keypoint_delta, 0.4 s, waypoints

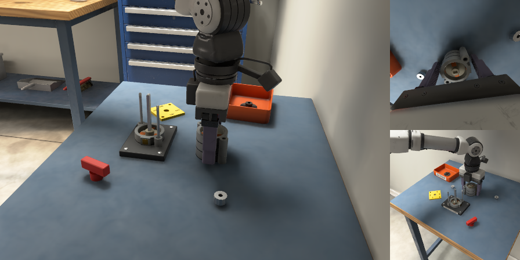R 40 301 484, 0 100 0, -17 0 -99, 74. Camera 322, 2 49 87, 100 -3 0

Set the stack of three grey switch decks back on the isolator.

R500503500493501461507501539
